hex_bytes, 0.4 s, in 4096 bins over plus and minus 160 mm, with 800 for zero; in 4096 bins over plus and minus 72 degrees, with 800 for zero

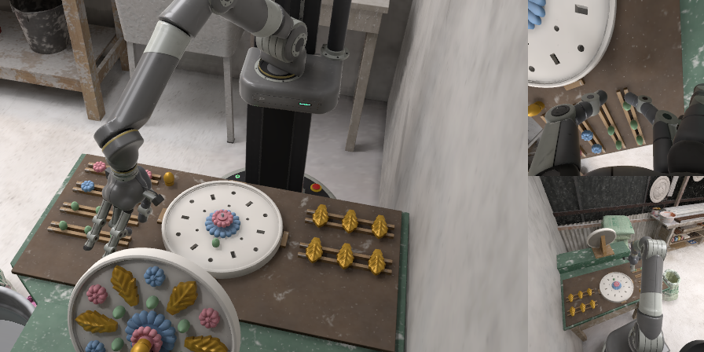R -275 1097 924, 1 100 0, -57 1 -82, 29, tips 0 -27 175, 30 125 157, 0 25 178, -30 123 159. Camera 1959, 3 70 71, 100 -4 0

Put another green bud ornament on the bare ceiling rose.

59B9478488018065CBCE5800800800800800800800800800800800800
